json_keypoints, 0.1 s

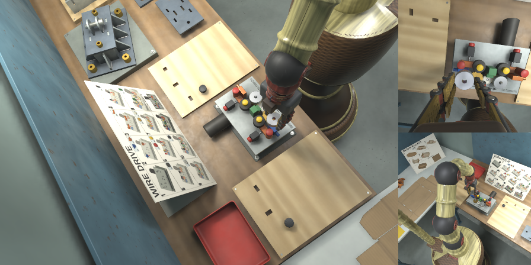R 491 112 144, 1 1 -100, 0 -100 -1, 41. Camera 776 287 1007, -11 -33 -94, -72 68 -15
{"arm": {"points": [490.2, 110.7, 264.3, 490.8, 142.1, 144.5, 491.0, 81.3, 144.0]}}

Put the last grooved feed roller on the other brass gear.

{"arm": {"points": [466.8, 81.9, 249.3, 466.7, 107.7, 129.3, 466.4, 56.1, 129.3]}}
